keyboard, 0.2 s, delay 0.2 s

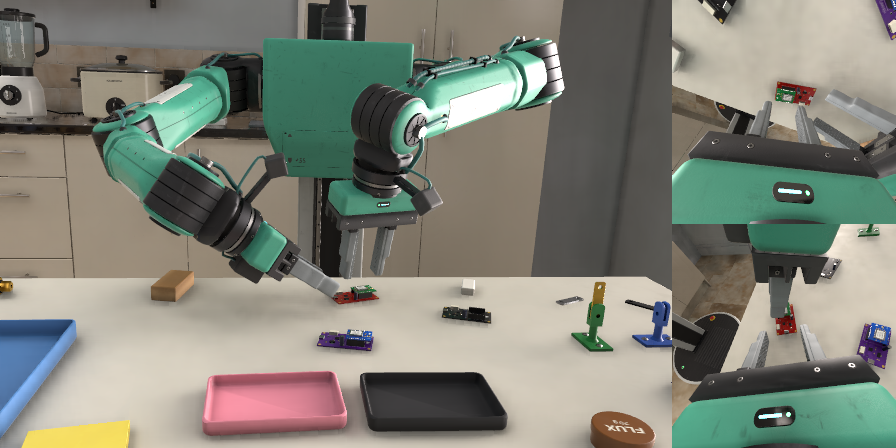R -13 254 729, 75 57 34, 41 1 -91, 47. L 43 245 758, -10 96 25, -91 1 -41, 36. Camera 287, 1 24 97, 100 -3 0

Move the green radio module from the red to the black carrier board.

-
